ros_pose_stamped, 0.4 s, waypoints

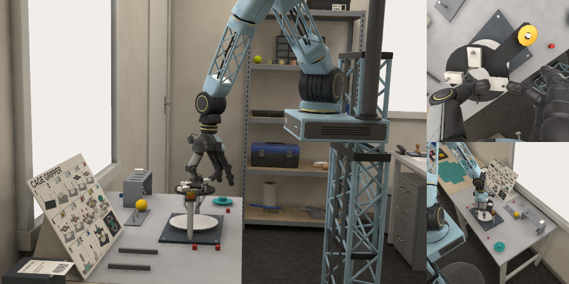R 491 172 165, 4 1 -100, -77 -64 -4, 29, tips 0 -26 157, 30 95 176, 0 26 159, -30 98 175. Base. Camera 515 1873 574, -3 -99 -15, -100 2 3
pose: {position: {x: 0.4909, y: 0.1722, z: 0.1653}, orientation: {x: -0.905, y: 0.425, z: -0.017, w: 0.014}}
gripper: {position: 0.0292}
thumb: {thumb_x: 0.0000, thumb_y: -0.0264, thumb_z: 0.1568}
index: {index_x: 0.0303, index_y: 0.0948, index_z: 0.1759}
middle: {middle_x: 0.0000, middle_y: 0.0261, middle_z: 0.1589}
ring: {ring_x: -0.0303, ring_y: 0.0983, ring_z: 0.1752}
base: {forward: 0.0000, left: 0.0000, turn_left: 0.000}

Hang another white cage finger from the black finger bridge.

pose: {position: {x: 0.4906, y: 0.1724, z: 0.1511}, orientation: {x: -0.905, y: 0.425, z: -0.017, w: 0.014}}
gripper: {position: 0.0148}
thumb: {thumb_x: 0.0000, thumb_y: -0.0114, thumb_z: 0.1496}
middle: {middle_x: 0.0000, middle_y: 0.0019, middle_z: 0.1470}
ring: {ring_x: -0.0303, ring_y: 0.0986, ring_z: 0.1752}
base: {forward: -0.0001, left: 0.0000, turn_left: 0.000}
